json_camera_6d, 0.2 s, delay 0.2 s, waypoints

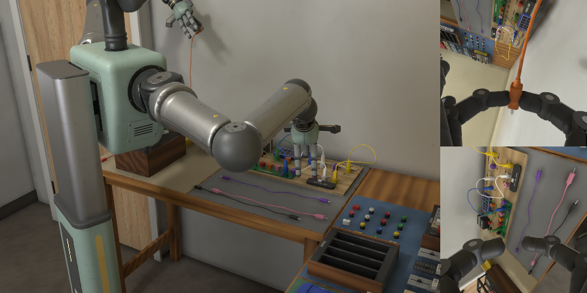R 261 -10 1406, 22 37 90, -8 93 -36, 16, tips 0 -18 129, 23 102 129, 0 16 131, -23 101 131. L -83 -476 1942, 64 77 -8, 36 -21 91, 6, tips 0 14 128, 23 -78 145, 0 -10 130, -23 -78 146. Base. Camera 849, -3 -91 -40
{"right": {"position": [0.261, -0.010, 1.406], "rotation": [0.972, -0.006, -0.236, -0.081, 0.930, -0.358], "gripper": 0.016, "thumb": [0.000, -0.018, 0.129], "index": [0.023, 0.102, 0.129], "middle": [0.000, 0.016, 0.131], "ring": [-0.023, 0.101, 0.131]}, "left": {"position": [-0.083, -0.476, 1.942], "rotation": [-0.681, 0.607, 0.409, 0.360, -0.208, 0.909], "gripper": 0.006, "thumb": [0.000, 0.014, 0.128], "index": [0.023, -0.078, 0.145], "middle": [0.000, -0.010, 0.130], "ring": [-0.023, -0.078, 0.146]}, "base": [0.000, 0.000, 0.000]}

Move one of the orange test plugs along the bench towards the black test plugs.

{"right": {"position": [0.261, -0.010, 1.406], "rotation": [0.971, -0.016, -0.238, -0.076, 0.926, -0.370], "gripper": 0.016, "thumb": [0.000, -0.019, 0.129], "index": [0.023, 0.102, 0.129], "middle": [0.000, 0.016, 0.130], "ring": [-0.023, 0.103, 0.128]}, "left": {"position": [-0.073, -0.472, 1.933], "rotation": [-0.679, 0.610, 0.409, 0.360, -0.209, 0.909], "gripper": 0.000, "thumb": [0.000, 0.000, 0.118], "index": [0.023, -0.078, 0.145], "middle": [0.000, 0.010, 0.117], "ring": [-0.023, -0.077, 0.146]}, "base": [0.000, 0.000, -0.001]}
